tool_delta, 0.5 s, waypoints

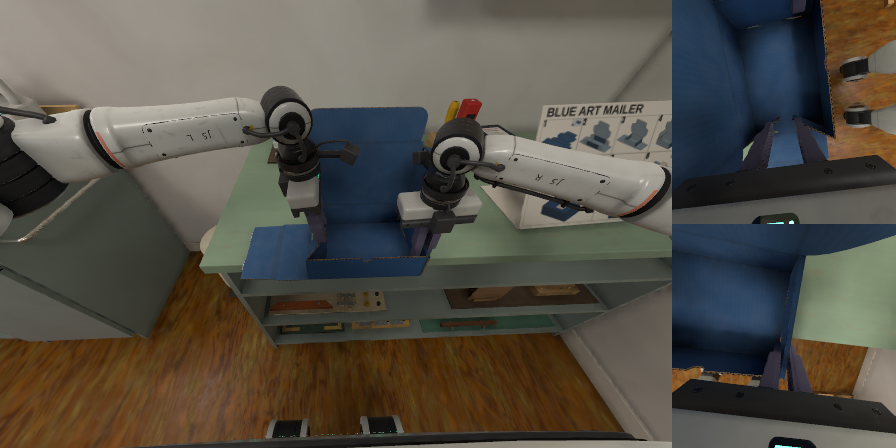R 188 412 294, 8 100 1, 100 -8 4, 11. L -34 380 341, 13 99 8, 3 8 -100, 39. Base. Head -2 47. Camera 456, 0 73 68, 100 0 0

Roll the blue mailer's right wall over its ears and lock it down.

R500502500504499500490 L498501509500499500500 B500500500 E500500
